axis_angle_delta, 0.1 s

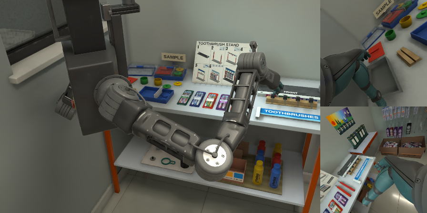R 606 -186 342, 18 74 -65, 86 -44 -27, 96, tips 15 -12 123, 21 106 124, 4 106 125, -13 107 122. L 158 659 57, -5 9 -99, -63 -78 -4, 96, tips 15 29 112, 21 -123 113, 4 -124 114, -12 -124 111. Base. Camera -86 -1053 871, 26 82 -51, 94 -33 -6

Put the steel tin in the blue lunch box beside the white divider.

right position: 0.0 0.0 0.0
left position: 0.1 0.0 -1.6; thumb: 0.0 0.0 0.0; index: 0.0 0.0 0.0; middle: 0.0 0.0 0.0; ring: 0.0 0.0 0.0
base: 0.0 0.0 0.0
